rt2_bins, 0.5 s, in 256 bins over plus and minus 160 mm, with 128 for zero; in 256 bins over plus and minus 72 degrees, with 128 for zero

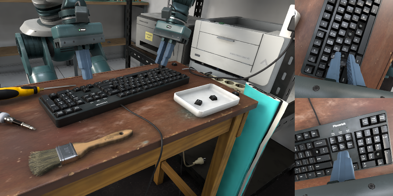R 459 -141 73, 30 -1 -96, -2 -100 0, 0. L 463 121 64, 4 -38 -92, -100 -9 0, 14. Base. Camera 921 -359 289, -64 60 -49, 65 75 7

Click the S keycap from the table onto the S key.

0 128 128 128 128 128 128 255 127 122 123 128 128 119 230 128 128 128
